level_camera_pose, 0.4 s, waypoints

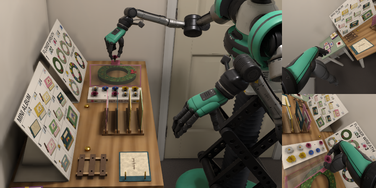R -101 748 1593, -1 100 -1, -75 -1 -66, 15, tips 15 25 124, 15 66 125, 7 45 63, -10 43 56, -22 41 51. L 176 598 816, 0 100 0, 99 0 11, 96, tips 15 12 123, 21 -106 124, 4 -106 125, -13 -107 122, -28 -104 102. Base. Camera 924, 2 52 86, 100 -3 0
R475687648499600499425499434015t500500500i500500500m500500500r500500500l500500500 L544649454500600500599500511096t500500500i500500500m500500500r500500500l500500500 B500500500

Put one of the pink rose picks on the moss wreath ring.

R483689671500600499425499434000t501511497i502489497m500499501
